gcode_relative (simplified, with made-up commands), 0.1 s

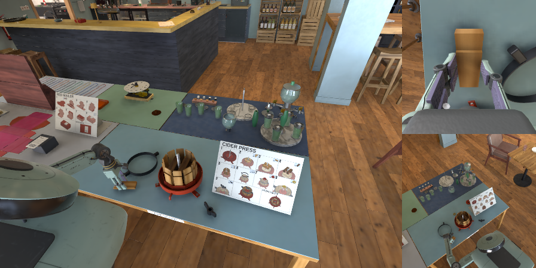R 604 174 37, 5 -17 -98, 98 18 2, 41. Base. Camera -30 -437 952, 76 19 -62, 21 -98 -4

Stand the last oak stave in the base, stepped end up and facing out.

G91 G1 X1.4 Y-1.9 Z6.6 A0.7 B-2.5 C-2.7 S32.1
